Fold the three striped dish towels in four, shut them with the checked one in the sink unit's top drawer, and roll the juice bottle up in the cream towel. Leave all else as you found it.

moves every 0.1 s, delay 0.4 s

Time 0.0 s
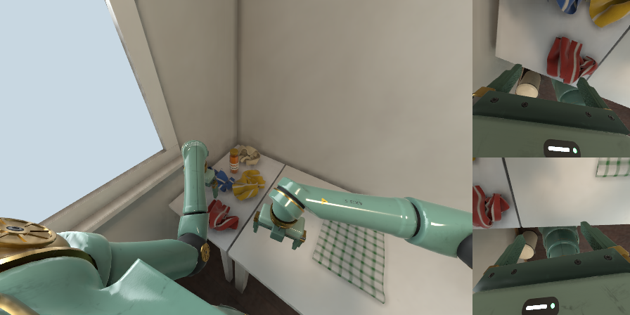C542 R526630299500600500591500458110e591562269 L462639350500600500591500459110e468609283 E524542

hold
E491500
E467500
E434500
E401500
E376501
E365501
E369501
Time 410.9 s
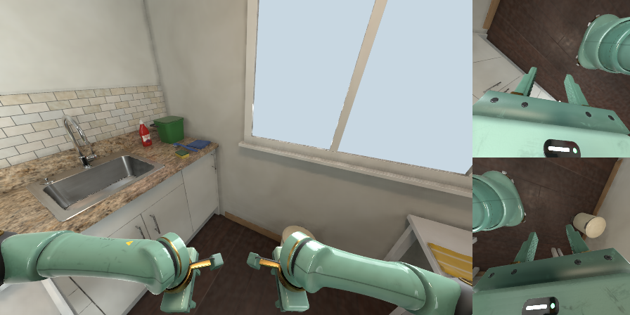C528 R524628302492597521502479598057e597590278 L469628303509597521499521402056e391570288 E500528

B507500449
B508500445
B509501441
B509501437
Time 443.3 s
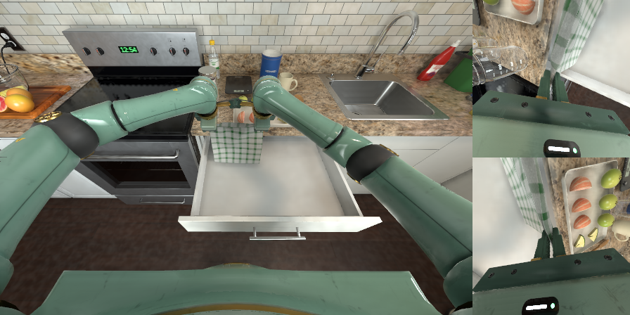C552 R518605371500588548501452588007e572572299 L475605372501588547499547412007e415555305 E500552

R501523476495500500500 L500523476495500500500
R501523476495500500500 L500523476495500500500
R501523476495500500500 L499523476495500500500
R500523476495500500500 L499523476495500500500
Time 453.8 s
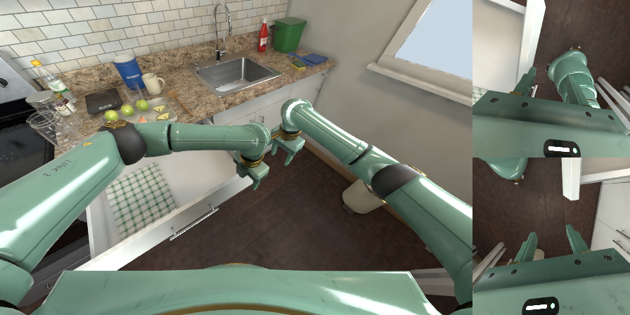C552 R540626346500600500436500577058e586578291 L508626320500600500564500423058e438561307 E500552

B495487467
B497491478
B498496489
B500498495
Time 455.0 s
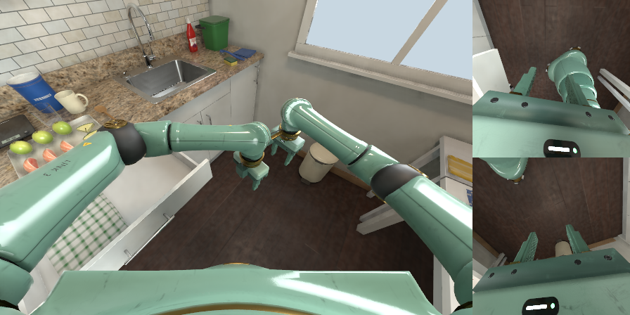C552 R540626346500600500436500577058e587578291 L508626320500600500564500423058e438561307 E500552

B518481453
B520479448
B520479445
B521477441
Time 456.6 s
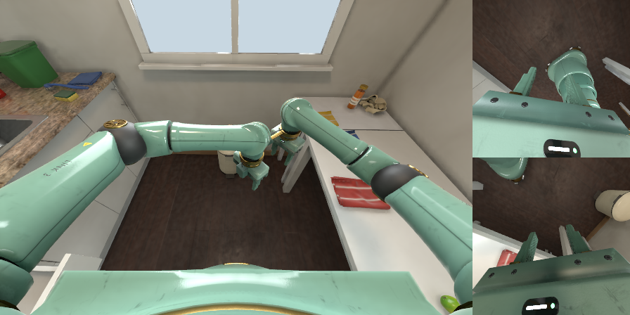C552 R540626346500600500436500577058e590578289 L508626320500600500564500423058e442561310 E500552

B525473431
B524474435
B523475438
B522477440
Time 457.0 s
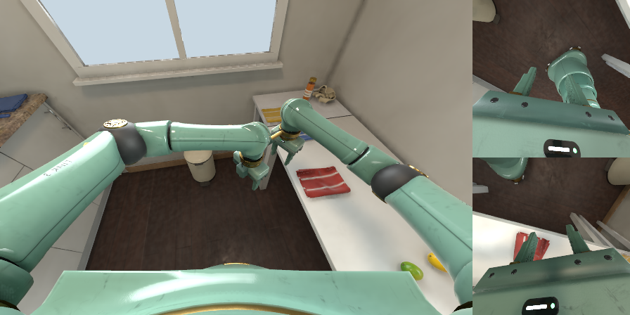C552 R540626346500600500436500577058e587578290 L508626320500600500564500423058e438561307 E500552

B521478443
B519480448
B518481452
B516484457
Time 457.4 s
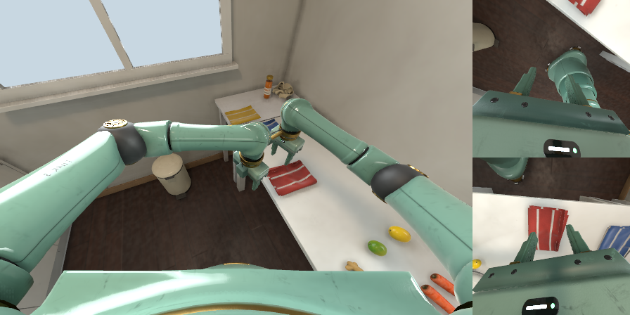C552 R540626346500600500436500577058e587578290 L508626320500600500564500423058e438561307 E500552

B514485461
B512487467
B511489471
B509491476
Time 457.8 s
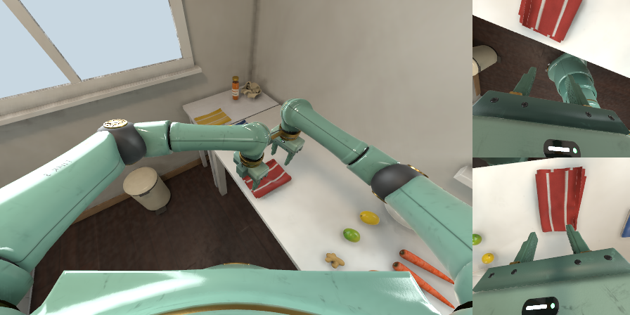C552 R540626346500600500436500577058e586578290 L508626320500600500564500423058e438561307 E500552

B507493482
B505496488
B503498494
hold
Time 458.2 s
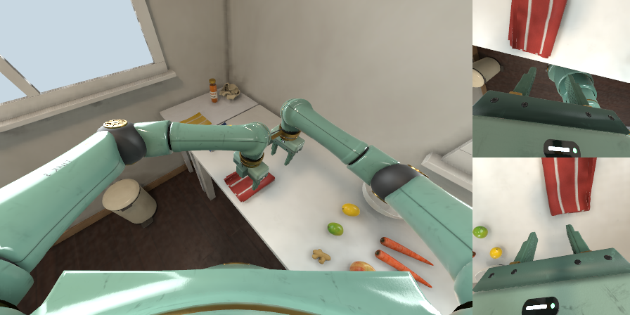C552 R540626346500600500436500577058e586578291 L508626320500600500564500423058e438561307 E500552

hold
hold
hold
R494516501501500500503 L495516501
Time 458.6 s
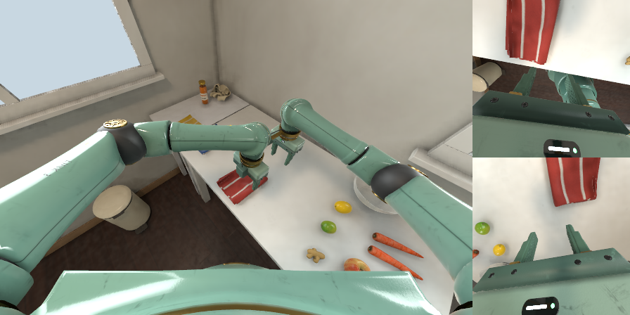C552 R540626346500600500436500577058e586578290 L508626320500600500564500423058e438561307 E500552

R489532502501499501500 L491532502501499501503
R486539502501499501500 L488538502502499501500
R486538502502499501500 L489538502502499501500
R486538501502499501500 L489538502502499501500
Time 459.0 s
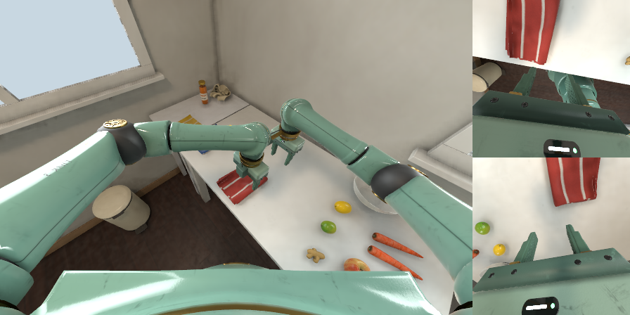C552 R540626346500600500436500577058e587578291 L508626320500600500563500423058e438561307 E500552

R487539501502499501503 L489538502502500501503
R487538502503499501500 L489537502502500501500
R487537502 L490536502502499501500
R492530502502500501500 L493529501
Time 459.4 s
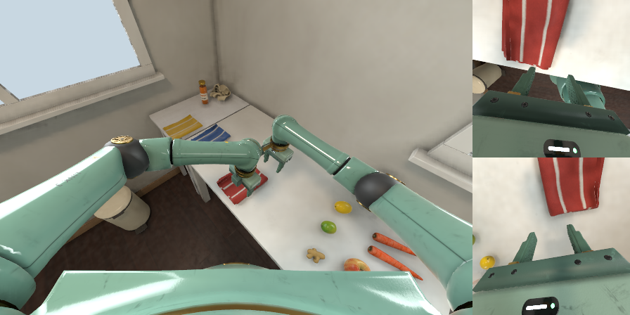C552 R534643347498600501435498576061e580585289 L503643322498600502565502424061e436569304 E500552

R496524501502500501500 L497522501501500500500
R499519501502500501500 L499518501502500501500
R499518501 L499517501
R499514500501500501500 L499514500
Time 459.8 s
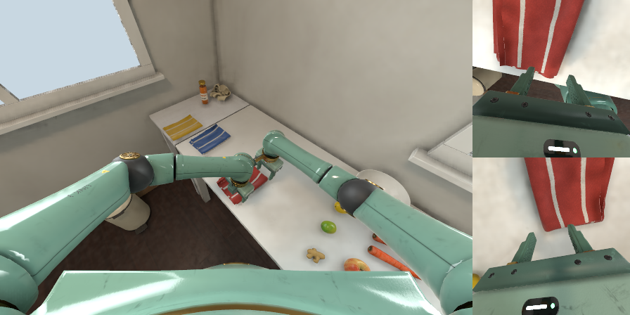C552 R529659348497600503435496576064e571590287 L499659323496600504565505424064e436578299 E500552

R500509500 L500509500
R500506500 L500506499
R500505500500500500494 L500505500500500500494
R499504500 L499503501
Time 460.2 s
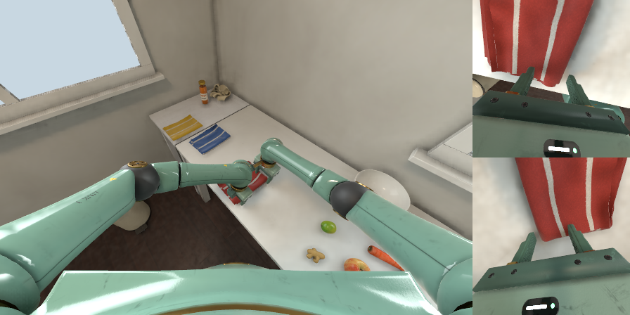C552 R528667349496600505435494576064e567591287 L498667323495600505565507425064e439582296 E500552

R498501502501500500483 L498502503501500500482
R496501504501500501500 L496502504
R496501505501500501491 L495502505501500501490
R495501506502500502500 L495502506502500502500
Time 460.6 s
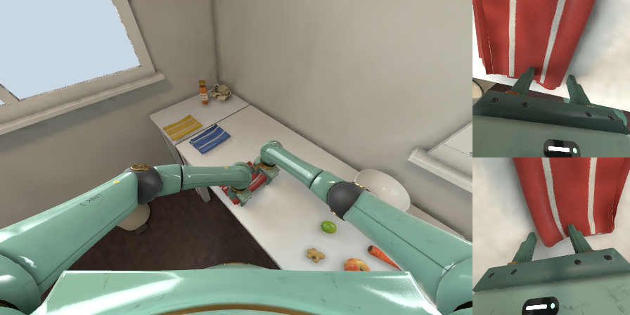C552 R528670349495600505435493575058e565592287 L498670323495600505565507424058e440584295 E500552

R496501505502500502491 L496502505502500502492
R496501504502500502500 L495502506502499502500
R497501504503500502492 L495502505502499502490
R497502504 L494502506503500502500
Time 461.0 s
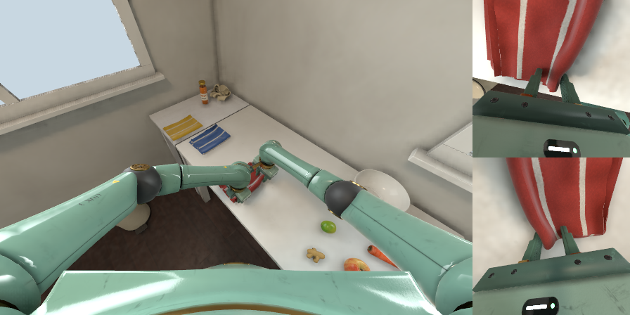C552 R527670351494600506435492575037e564591288 L497670325494600507565509424037e440584296 E500552

R497502505501500501493 L495502504502500501492
R497502505 L496502504
R497502504501500500493 L495502504500500501492
R497502504501500500493 L494502504500500501492
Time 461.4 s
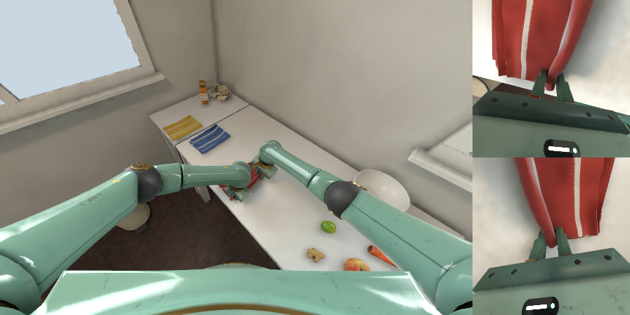C552 R525670352491599510435487575021e564592287 L495670327492599510565513425021e440583296 E500552

R497502504500500500494 L494503504500500500493
R498502503500500499494 L495503504499500500493
R499502502500500499495 L497502502499500500494
hold
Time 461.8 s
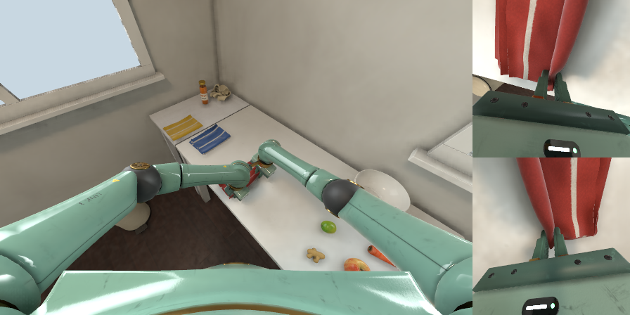C552 R524670354490599511435485575012e562591288 L494670328491599511565514425013e440583296 E500552

hold
hold
hold
R501495500 L498495499
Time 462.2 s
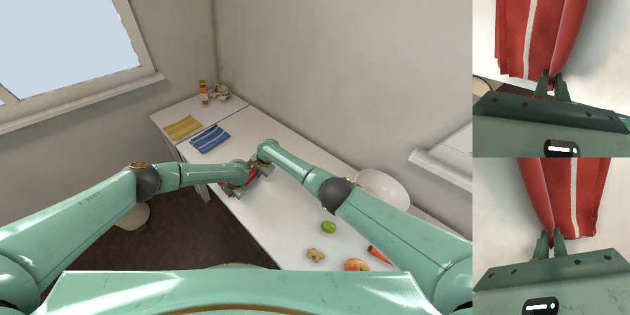C552 R523669355490599511435486575011e560590289 L493669330491599511565514425013e440583296 E500552

R501486500500501500500 L498486499500501500500
R501479500 L499480500
R501476499499501499500 L500476500500501501495
R501472500 L500472499500500501495
R501467500500501500500 L500468499499500500495e491481511
R500463500500501500490 L500465499499500500500
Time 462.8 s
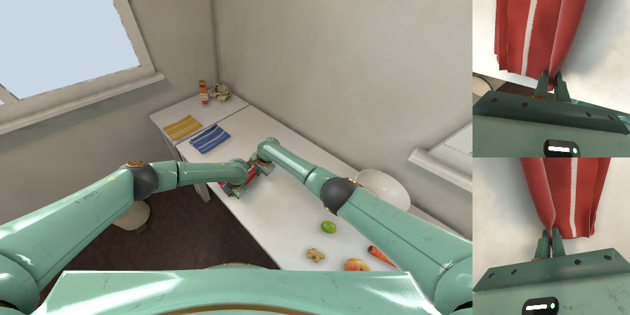C552 R523667355490599511435485575006e562590289 L493667329491599511564514425011e437582297 E500552

R500461500 L500462499
R500460499 L498461500
R500460496 L496461500499501500500
R499460492500506501500 L493462501500506501490
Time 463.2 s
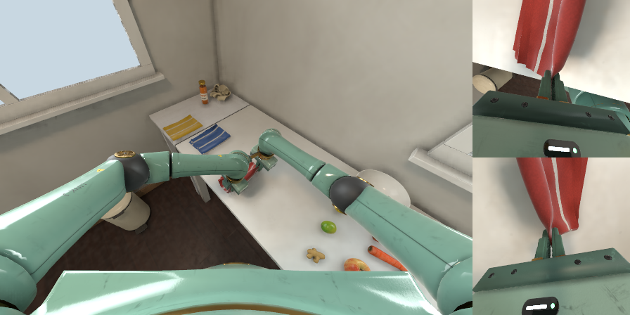C552 R523655355491599511436486576006e568589289 L493655329491599511564514424005e433576300 E500552

R499460489501513501500 L491462501501512501500
R498460486501515500500 L489462501501515501500
R497461484501516500500 L487462501501516501500
R496462483501516501500 L487463502501516501500
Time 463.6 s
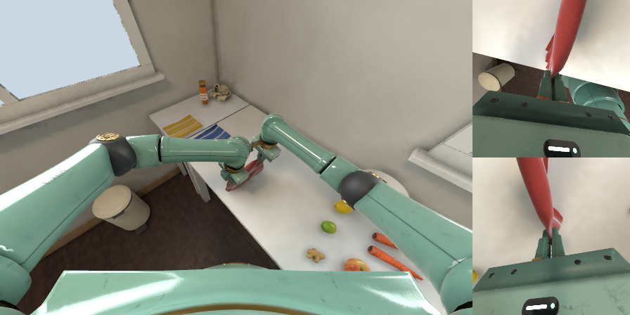C552 R523639354491599511437486576005e572586291 L492638329492599511563514424005e429566305 E500552

R497463483500516501500 L487464502501515502500
R496466483500516500500 L488467503501515502500
R495468483501516500500 L489469503501516501500
R494470482501516500500 L489472503501516500500
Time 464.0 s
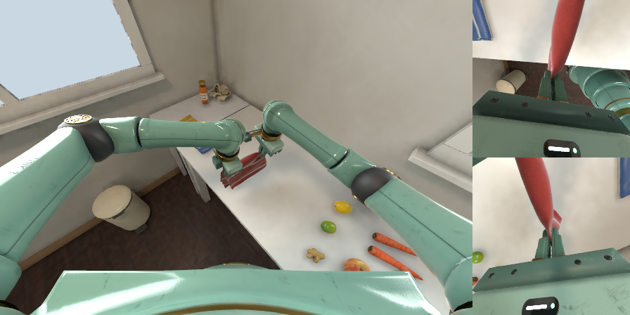C552 R522622348492599515454483587005e578582292 L487622330493599515546516413004e421556307 E500552

R494471481501516500500 L490472503501516500500
R494471481501516500500 L490473503501516501500
R495473483501515500500 L491475503501514501500
R497483489500510500500 L494485501501509500500
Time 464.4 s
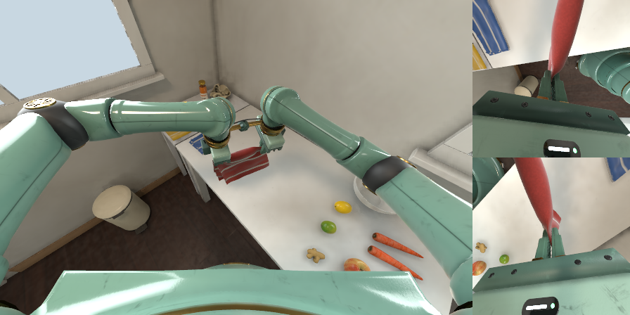C552 R520607341495598518475481595005e582575295 L482607331496598518524519405004e414548306 E500552

L498494501
hold
hold
hold
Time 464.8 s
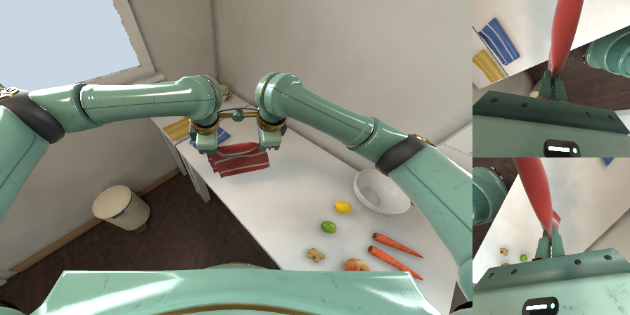C552 R517596334499598521497479598005e584563300 L478596333500598520502520402004e408543305 E500552

hold
hold
hold
hold
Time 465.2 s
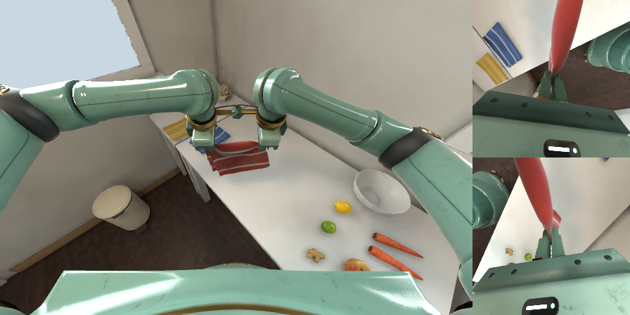C552 R517594333500598520501480598005e583561300 L477594333500598521499521402004e407542305 E500552

hold
hold
hold
hold
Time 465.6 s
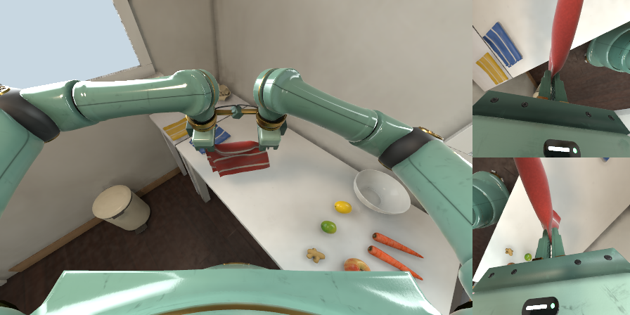C552 R517594333500598521501479598005e584561301 L478594333500598521499521402004e407542305 E500552

hold
hold
hold
hold
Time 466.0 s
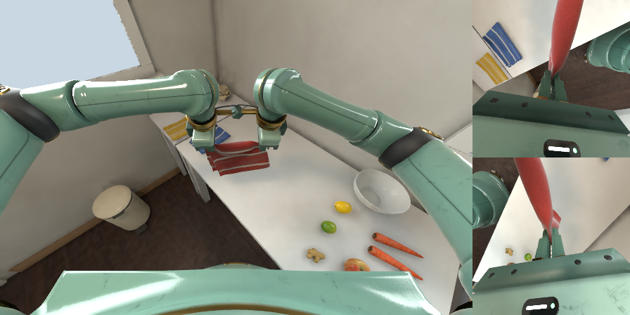C552 R517594333500598521501479598005e584561301 L478594333500598521499521402004e407542305 E500552

hold
hold
hold
B500500501
B499503507
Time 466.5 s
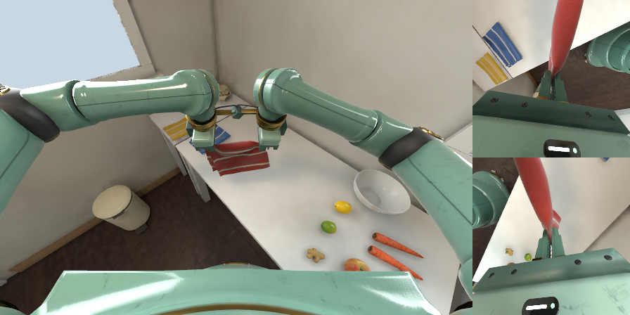C552 R517594333500598521501479598005e584561301 L478594333500598521499521402004e407542305 E500552

B497506515
B495509525
B493513535
B491516543
B489520551
B487522558
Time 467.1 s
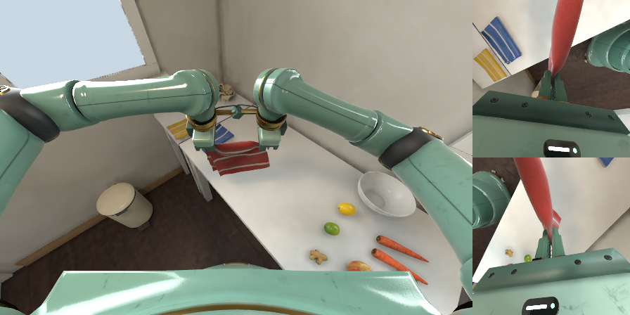C552 R517595333500598520501480598005e584561300 L477594333500598521499521402004e408542306 E500552

B486524564
B485526571
B484528575
B482530579
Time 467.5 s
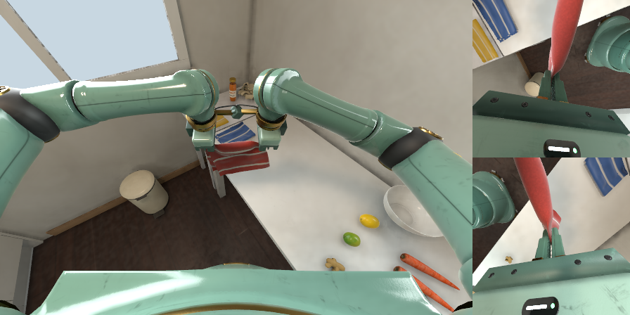C552 R517595333500598520501480598005e586561299 L477594333500598521499521402004e410542307 E500552

B482530581
B481531583
B481531583
B482530580
